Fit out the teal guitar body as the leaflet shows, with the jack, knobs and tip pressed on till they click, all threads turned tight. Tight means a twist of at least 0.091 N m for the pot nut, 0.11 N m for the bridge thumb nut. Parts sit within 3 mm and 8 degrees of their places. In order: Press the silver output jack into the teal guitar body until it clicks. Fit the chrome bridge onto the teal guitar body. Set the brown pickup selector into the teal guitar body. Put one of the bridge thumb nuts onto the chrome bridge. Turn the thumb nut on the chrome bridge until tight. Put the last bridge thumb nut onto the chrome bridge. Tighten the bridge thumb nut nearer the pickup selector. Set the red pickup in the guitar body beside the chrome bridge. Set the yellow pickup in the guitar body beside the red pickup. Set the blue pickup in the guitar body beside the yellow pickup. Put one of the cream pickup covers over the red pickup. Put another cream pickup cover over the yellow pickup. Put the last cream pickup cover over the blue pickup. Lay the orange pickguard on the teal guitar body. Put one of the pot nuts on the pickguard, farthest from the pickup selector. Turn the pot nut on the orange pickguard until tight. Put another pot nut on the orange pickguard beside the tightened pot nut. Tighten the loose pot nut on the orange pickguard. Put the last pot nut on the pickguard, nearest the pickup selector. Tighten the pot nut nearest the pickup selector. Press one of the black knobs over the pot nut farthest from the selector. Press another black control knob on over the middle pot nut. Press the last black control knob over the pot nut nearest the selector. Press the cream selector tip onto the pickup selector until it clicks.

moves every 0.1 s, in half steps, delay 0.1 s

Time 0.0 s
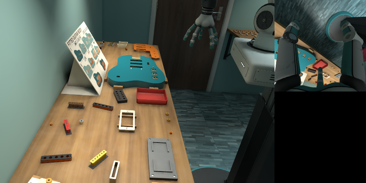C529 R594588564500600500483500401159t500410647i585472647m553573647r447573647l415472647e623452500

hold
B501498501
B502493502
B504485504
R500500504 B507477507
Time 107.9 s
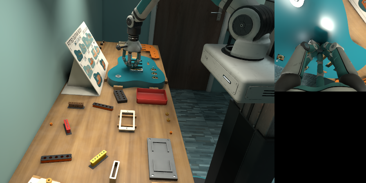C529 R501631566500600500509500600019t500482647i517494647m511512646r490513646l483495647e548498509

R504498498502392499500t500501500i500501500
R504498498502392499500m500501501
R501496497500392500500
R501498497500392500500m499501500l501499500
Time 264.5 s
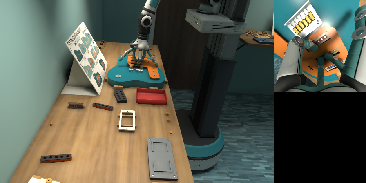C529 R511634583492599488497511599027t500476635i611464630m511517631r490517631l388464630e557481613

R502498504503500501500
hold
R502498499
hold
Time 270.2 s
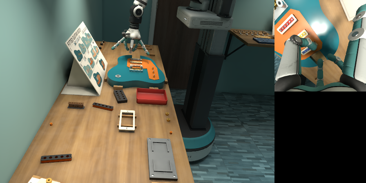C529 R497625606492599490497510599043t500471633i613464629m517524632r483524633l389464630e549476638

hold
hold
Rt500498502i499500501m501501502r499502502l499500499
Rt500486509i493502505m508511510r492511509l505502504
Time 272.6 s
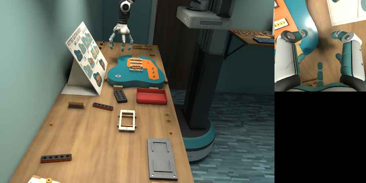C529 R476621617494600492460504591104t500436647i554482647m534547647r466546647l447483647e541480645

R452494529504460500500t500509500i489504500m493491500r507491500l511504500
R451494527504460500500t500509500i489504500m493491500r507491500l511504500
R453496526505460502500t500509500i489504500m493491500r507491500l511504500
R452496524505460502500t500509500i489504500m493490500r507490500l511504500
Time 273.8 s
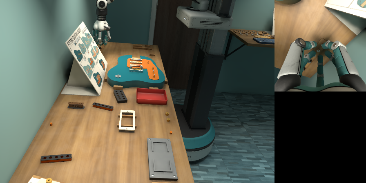C529 R444623633500600499404500527031t500474647i521493647m513518647r487518647l479493647e526501651

R465524519503474501500t500508496i486505493m492488493r509488493l514504493
R474526514503478501500t500501500i499500500m499499500r501499500l501500500
R482524510500484500500t500502501
R490522508500490500500t500501502i506498503
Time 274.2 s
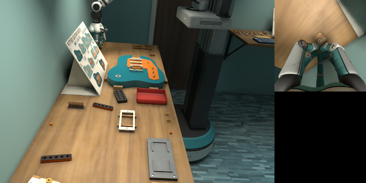C529 R438628635500600500401500511020t500478645i515495645m509512645r491513645l485495644e523509652

R497518504500494500500t500504498i495502497m497495497r503495497l506502497
R501514502501494502500t500501500i501500500m501501500r499501500l499500500
hold
Rl496499502
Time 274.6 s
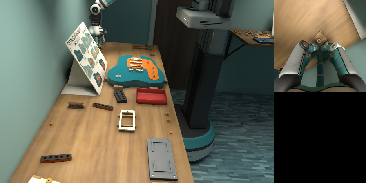C529 R437632636500600500400500506022t500480646i517495645m511514646r489514646l483494645e521514652

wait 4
R503498501
hold
hold
hold
R510508497
R517522493
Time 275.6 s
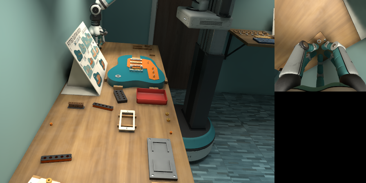C529 R437632636500600500400500506024t500480646i518494646m512516646r488516646l481494646e521513652

R519534494
R516538496
R511534499497500499500
R505524502
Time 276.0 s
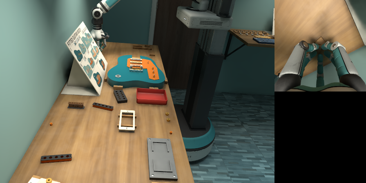C529 R440638634500600500400500506024t500480646i518494646m512516646r488516646l481494646e521515651

R502510504
hold
hold
hold
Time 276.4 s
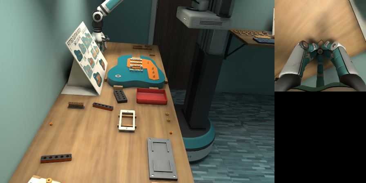C529 R440642634500600499400500506024t500480646i518494646m512516646r488516646l481494646e520518651

Rt500501500i500500501m499499500r501499500l501500500
Rt500504500i496501500m497497500r502497500l504501500
Rt500504500i496501500
Rt500504500i495502500m497496500r503496500l505502500
Rt500504500i496502500m497496500r503496500l505502500
Rt500504500i495502500m497496500l505502500
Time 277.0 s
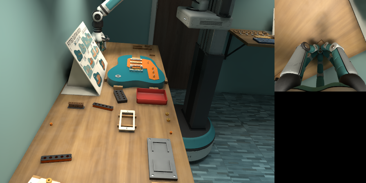C529 R440642634500600499400500506016t500484646i515495647m509512647r491513647l486495647e520518651

Rt500504500i495502500m500499500r501500500l500500499
Rt500502499i496501498m498497498r502497498l505502497
Rt500505497i491502494m494492494r505492495l510503494
Rt500506496i490503493m493490493r507490494l512504494
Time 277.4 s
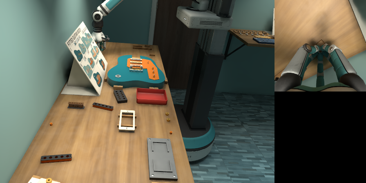C529 R440642634500600499400500506013t500486647i512496647m508511647r491512647l486496647e520518651

Ri491503494m494491494r506491494
R503490501m494493495
R503478501r505492495
R504458500500498500500
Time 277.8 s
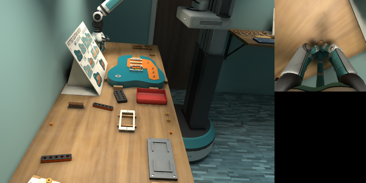C529 R440641634500600499400500506011t500487646i512496646m508510646r492511646l487496647e521516651

R511440494500490500500
R532430471500466500500
R559434445500442500500
R575454429500426500500r505491495l512504493
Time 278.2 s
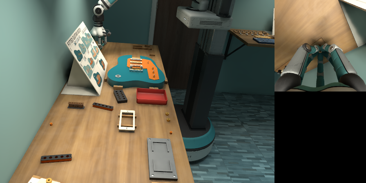C529 R443630631500600499400500495011t500487646i512496646m508510646r492511646l487496647e524507650

R578476426500420500500t500507496i490504494m493492494r505490494l514504492
R573492430500418500500t500508495i488504493m492490493r506488493l515505491
R569496435500416500500r507488492
R567498438500416500500m492490493
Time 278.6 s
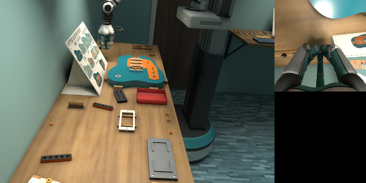C529 R460624614500600500424499436010t500487646i512496646m507510646r492511646l487496647e533493640

R563498440500416500500
R561496441500418500500i490503494m494492494r506492494
R561498444499418498500
R547498456499432498500t500498502i500500502m501501502r500501502l500500501
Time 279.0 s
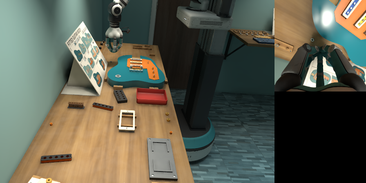C529 R472624602499600500468500405004t500490644i509497645m505508644r494508644l490497645e538490635

R525498479500464500500t500500502i499501502m500499502r501500502l502501501
Rt500502502i497501501r502499502l503501501
Rt500504501i493502502m497496500r503496500l506502500
R502498504500500500500t500502499m497495501r503496500l506502501
